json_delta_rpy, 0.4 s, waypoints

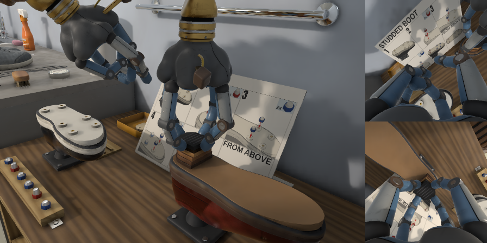R 673 -229 197, 1 1 -100, 7 100 1, 45, tips 0 -32 178, 31 0 178, 0 33 178, -32 0 178. L 705 -33 272, 61 -27 -74, -15 -96 23, 65, tips 0 43 179, -6 0 165, 0 -42 179, 26 0 114. Camera 284 -515 434, 72 58 -39, 63 -77 2

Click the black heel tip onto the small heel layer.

{"right": {"position": {"x": 0.0, "y": -0.8, "z": -15.5}, "grip": 0.15, "thumb": {"thumb_x": -2.0, "thumb_y": 25.1, "thumb_z": -13.2}, "index": {"index_x": -28.0, "index_y": -3.0, "index_z": -15.0}, "middle": {"middle_x": -9.0, "middle_y": -42.0, "middle_z": -28.0}, "ring": {"ring_x": 42.7, "ring_y": 6.7, "ring_z": -29.8}}, "left": {"position": {"x": -0.5, "y": 0.2, "z": 0.4}, "thumb": {"thumb_x": 0.0, "thumb_y": 0.3, "thumb_z": -0.8}, "index": {"index_x": -0.2, "index_y": 0.0, "index_z": -0.1}, "middle": {"middle_x": 0.0, "middle_y": -0.7, "middle_z": 0.8}, "ring": {"ring_x": 0.2, "ring_y": 0.0, "ring_z": -0.1}}}
